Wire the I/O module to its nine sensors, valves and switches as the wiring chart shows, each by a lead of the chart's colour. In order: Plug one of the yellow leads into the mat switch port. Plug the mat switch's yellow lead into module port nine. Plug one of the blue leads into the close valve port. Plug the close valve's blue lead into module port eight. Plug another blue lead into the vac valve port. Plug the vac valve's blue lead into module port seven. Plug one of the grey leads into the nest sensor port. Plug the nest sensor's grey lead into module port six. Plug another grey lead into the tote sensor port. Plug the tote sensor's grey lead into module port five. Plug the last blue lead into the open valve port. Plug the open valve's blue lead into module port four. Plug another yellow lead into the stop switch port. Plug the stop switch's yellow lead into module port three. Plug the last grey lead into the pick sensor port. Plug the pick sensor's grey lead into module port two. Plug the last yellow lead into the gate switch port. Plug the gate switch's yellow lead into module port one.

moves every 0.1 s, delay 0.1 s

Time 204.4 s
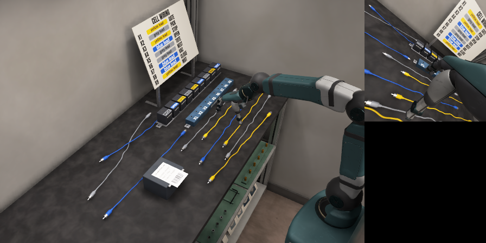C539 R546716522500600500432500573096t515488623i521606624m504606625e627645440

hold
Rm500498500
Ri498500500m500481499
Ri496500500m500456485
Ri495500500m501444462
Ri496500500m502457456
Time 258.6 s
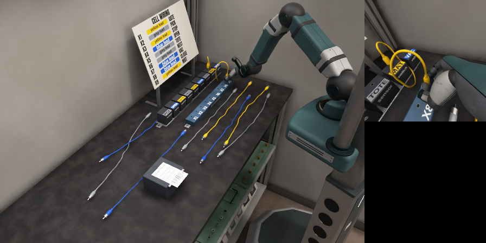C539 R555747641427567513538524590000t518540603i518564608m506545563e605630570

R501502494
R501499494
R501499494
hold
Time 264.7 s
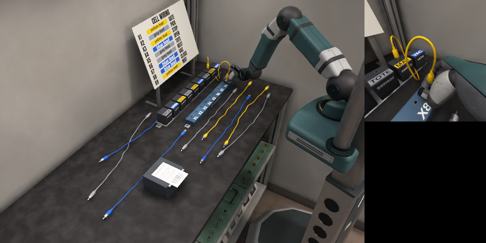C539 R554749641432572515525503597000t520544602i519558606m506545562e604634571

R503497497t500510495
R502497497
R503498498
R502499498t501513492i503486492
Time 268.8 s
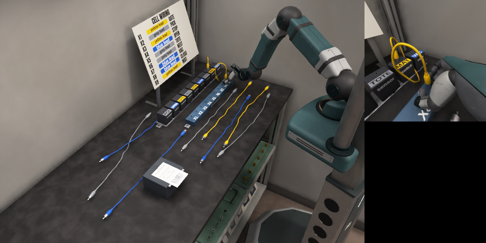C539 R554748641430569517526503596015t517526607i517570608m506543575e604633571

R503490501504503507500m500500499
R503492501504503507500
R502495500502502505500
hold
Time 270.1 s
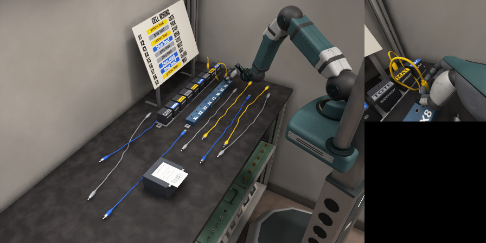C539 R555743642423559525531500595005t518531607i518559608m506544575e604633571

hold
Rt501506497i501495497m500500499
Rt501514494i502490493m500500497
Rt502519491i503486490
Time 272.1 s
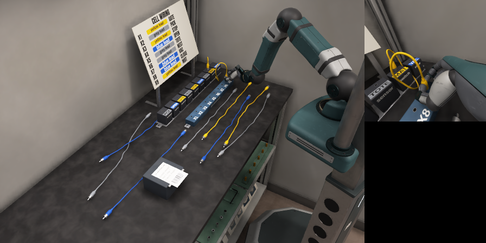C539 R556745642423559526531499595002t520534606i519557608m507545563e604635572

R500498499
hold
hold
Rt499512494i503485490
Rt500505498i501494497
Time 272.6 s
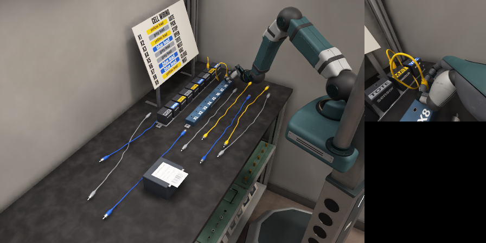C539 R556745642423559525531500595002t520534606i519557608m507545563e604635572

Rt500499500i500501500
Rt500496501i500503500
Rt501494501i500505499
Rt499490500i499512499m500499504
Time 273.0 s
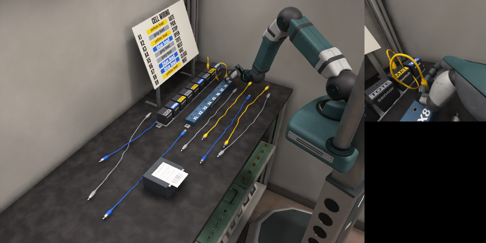C539 R556745642423559525531500595007t519530607i518560609m507545563e604635572

Rt498493500m500500506
Rt498497499i499507499m500500506
R502499500i499501500m500500506
R511495496500502500500t499501500m500499505
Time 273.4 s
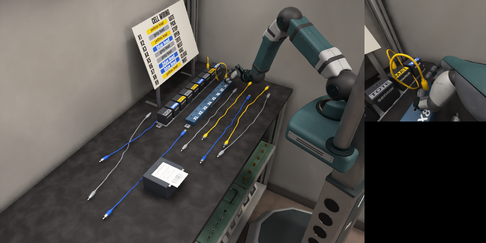C539 R556745642423559526532500595018t518524606i517570607m507545570e604634572

R522490492500503500500m500499504
R531480489500504500500
R534470488500505500500
R530460482m500500501
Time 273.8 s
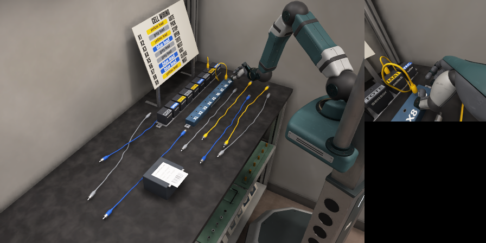C539 R568736638425559530537500593017t517525606i517569608m506543574e610625569

R523453475500501499500
R508452467499497497500
R493455460498493496500
R481464453498490495500
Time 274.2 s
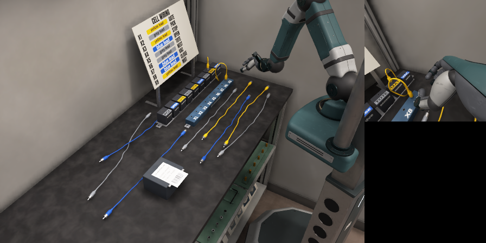C539 R573717624426562527534499594016t517525607i517569608m506543574e617605554

R475473449498487494500
R470486446497485493500
R467497445496484492500
R465503444496483491500
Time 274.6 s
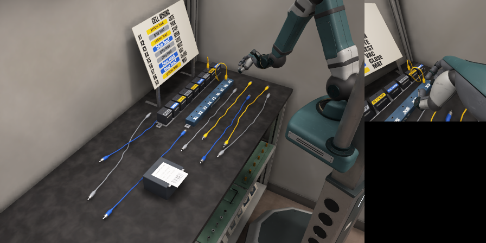C539 R562710602429570511515500599016t517525607i517569608m506543574e617595539

R465504444496482491500
R465505443496481491500
R464506443497481491500
R465506442498480492500
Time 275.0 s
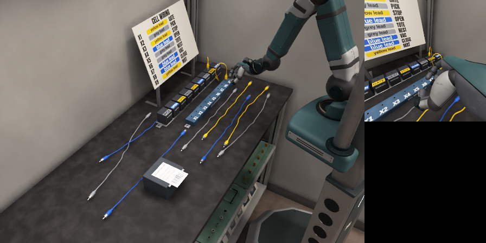C539 R549713578439579490490504599016t517525607i517569608m506543574e614592530

R467506441498480492500
R469506439499480493500
R471505438500480495500
R473506437502479496500
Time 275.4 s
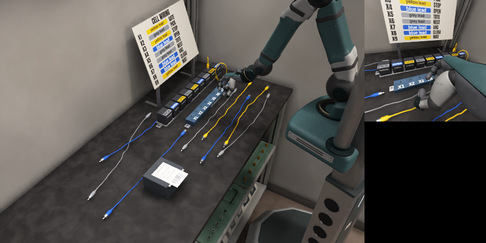C539 R538716554453584474463507592016t517525607i517569608m506543574e610592522

R476507437503479498500
R479512440503481499500
R482517445502483500500
R485523453502486500500
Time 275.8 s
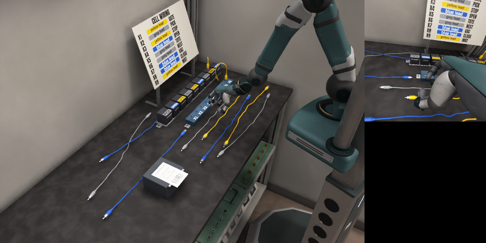C539 R530721530463587467439504579016t517525607i517569608m506543574e602594516

R489527461502488500500
R491529468501490500500
R492528473501492501500
R493528476501493501500
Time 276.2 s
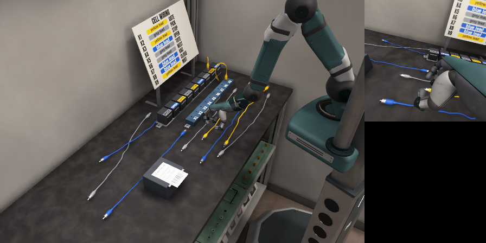C539 R527732517468588464428502569016t517525607i517569608m506543574e589602513

R494528477501493501500
R495529478501493501500
R495527480501494501500
R497517487501496500500
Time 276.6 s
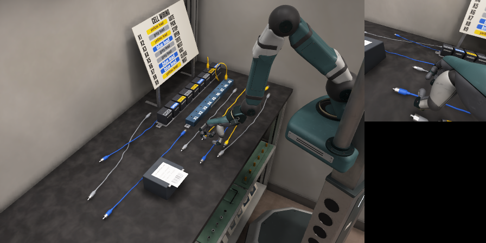C539 R524745508471588463422500562016t517525607i517569608m506543574e578613510

R499506494
hold
hold
R493507491500498500500
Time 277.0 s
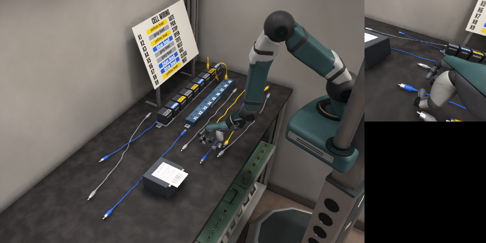C539 R524746506471588463421500561016t517525607i517569608m506543574e576614510

R488514482500496500500
R487517482500495500500
R490518486500496500500
R495518491
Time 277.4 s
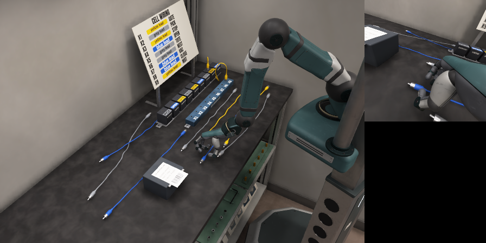C539 R519753499474589461417500556016t517525607i517569608m506543574e571621506

R497516495
R499510498
hold
hold
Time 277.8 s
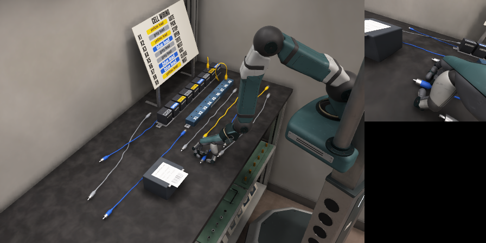C539 R519757498474588461417500555016t517525606i517569608m506543574e568625505

hold
hold
Rt500504500i500495500
hold
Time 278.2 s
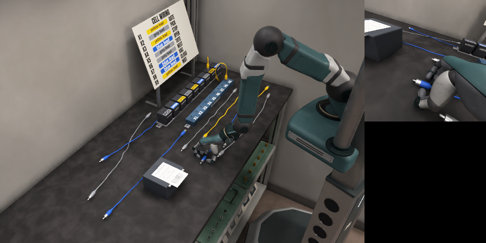C539 R519757498474588461417500555015t517525606i517568608m506543574e568625505

Rt500504500
R500501500t500503500i501495500
Ri501495500
Rt499498500
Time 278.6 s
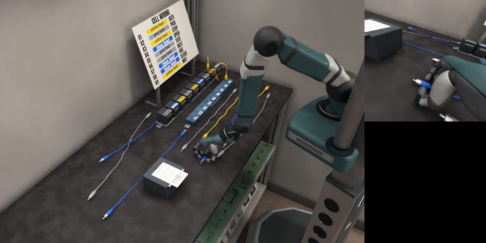C539 R519757498474588461417500555008t518530606i518562608m507543574e568625505

Rt499496500i500495500
Ri500495500
hold
Ri501495501
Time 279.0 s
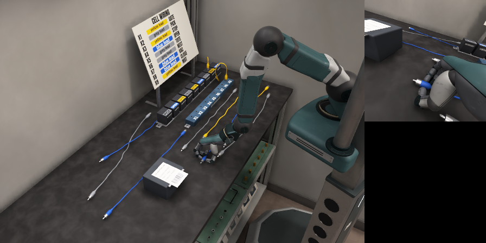C539 R519757498474588461417500555008t517527606i519557608m507543574e568625505

Ri501495500
hold
Rt501506499i501496497m500500499
Rt501513496i502491493m500500497
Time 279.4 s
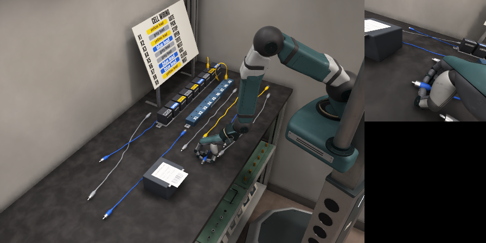C539 R519757498474588461417500555006t517527606i519553608m507543574e568625505

Rt502518493i503487489
Rt501514494i503488492m500500497
R500497500t500512493i503486490m500500497
R500490500t500512493i504484489m500500497
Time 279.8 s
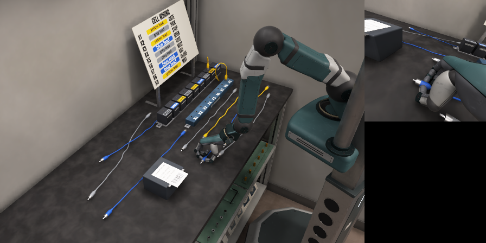C539 R519757498474588461417500555002t518533606i519555608m507544570e569625505

R500481500t500510493i504485489m500500497
R500471500t499505495i502488492m500500497
R500473500t499501497i502492495m500500497
Rm500500497
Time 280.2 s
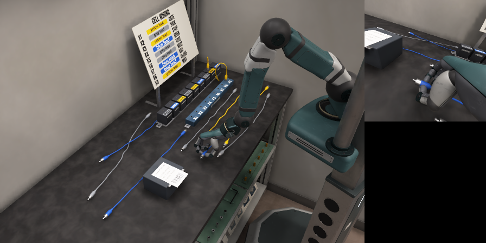C539 R519747498474588461417500555002t518533607i520555608m507544567e575616505

R500497500m500500497
Rm500500497
R500500500
Rm500501499
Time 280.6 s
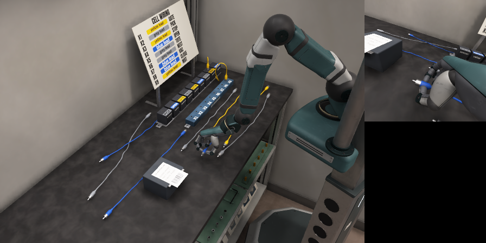C539 R519746498474588461417500555003t518531606i520555608m507544563e575615505

hold
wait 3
R501496501
R506474509500502500500
R511451517501504500500
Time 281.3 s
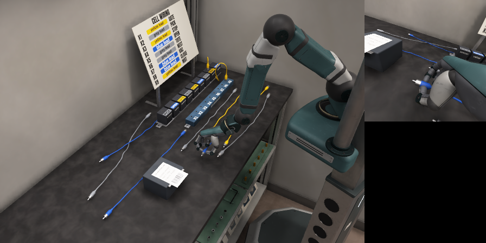C539 R519745498474588461417500556003t518531606i520555608m507545563e579611506

R515441520502503499500t500504497
R515444518504500498500t500506496i501490494
R513448516507497496500t500508495i501489493
R513451515509494495500t501509494i502487492
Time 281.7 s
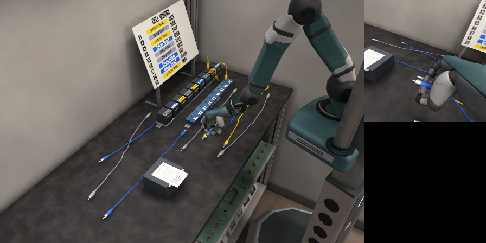C539 R525721506474590465418499557002t518532606i519555608m507545563e602593507

R514454513511491494500t501510493i503485490
R514456512512488492500t500511492i503483488
R512457511512487492500t500511492
R512458511512487492500
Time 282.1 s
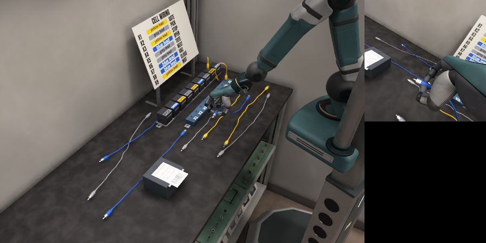C539 R531702512487597478411498545002t518533606i519555608m507545563e624585506

R513458512512486492500i503484489
R514458512511486491500
R513458512511486491500
R512458512510485492500
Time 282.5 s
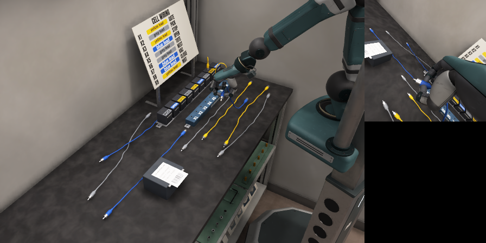C539 R537686517499600491404502529002t518533606i519555608m507545563e637583504

R513458511510485492500
R513458512510485491500
R513458512509485491500
R513458512509485491500
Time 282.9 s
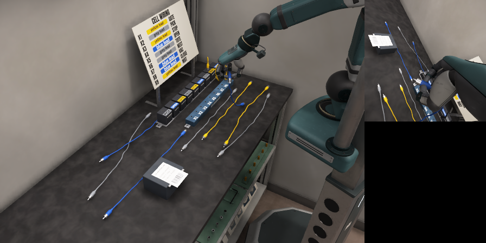C539 R543666523512599510401511506002t518533606i519555608m507545563e649583502

R514458512508485492500
R514458513508485492500
R514459513507484491500
R513462512506485491500
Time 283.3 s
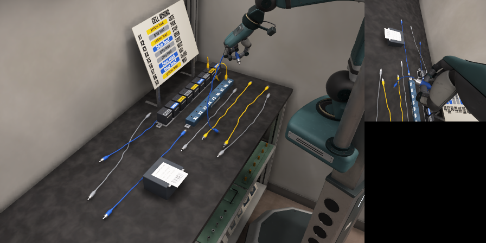C539 R550648528519595525404523486002t518533606i519555608m507545563e652584500

R508476508504491495500
R503491505
R500498503500499499500t499509493i502485491
Rt499505495i502489493m500501499
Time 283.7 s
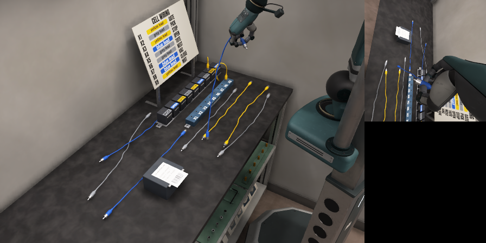C539 R553640531521593531407529477002t518533606i519555608m507545563e652584500

Rt498501497i501491495
R501500500500500500500
hold
hold
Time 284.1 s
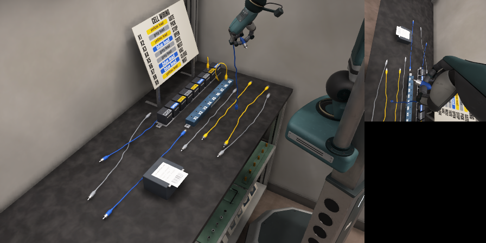C539 R553640531522592532407530477003t517532606i519555608m507546562e652584500

hold
hold
hold
hold
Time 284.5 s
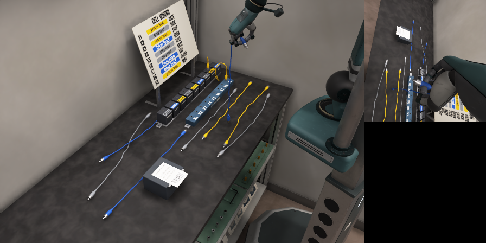C539 R553640531522592532407530477003t517532606i519555608m507546562e652584500

hold
hold
hold
hold
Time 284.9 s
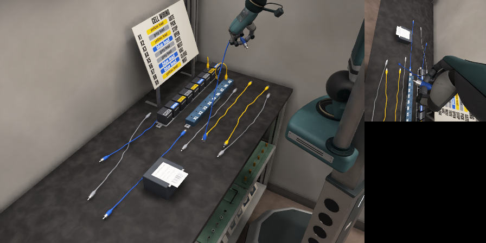C539 R552640531522592532407530477003t517532606i519555608m507546562e652584500

hold
hold
hold
R500515522503503503500
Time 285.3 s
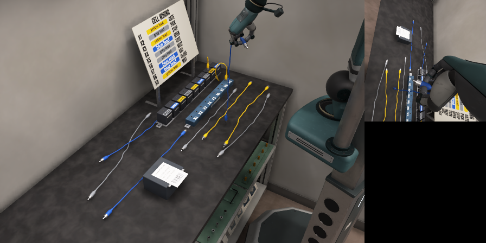C539 R552640531522592532407530477003t517532606i519555608m507546562e652584500

R500530544505506507500
R500537553507507508500t500504497
R500537554508506507500t500506496i502490495
R500537554509505507500t500508495i502489494
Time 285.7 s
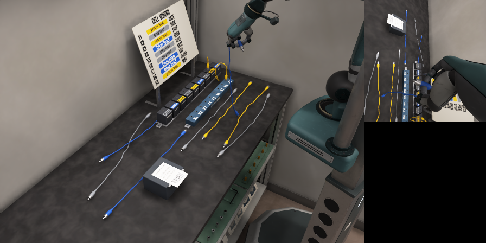C539 R552652548517592536404523486003t517532606i519555608m507546562e649583500

R498537553510504507500t501509494i503487492
R494538553511503507500t501510492i503485490
R489538551511501507500t501512491i502483488
R484539549512499507500
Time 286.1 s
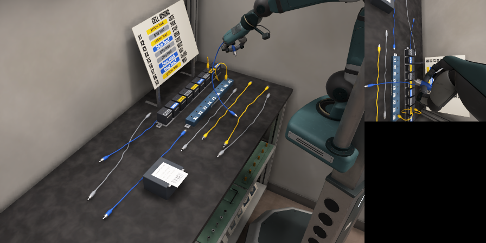C539 R549666567511588546402516493002t517533606i519555608m507546562e641583504

R481540547513498506500
R479540546514497506500i503484490
R477539545514497506500
R476539544514497506500
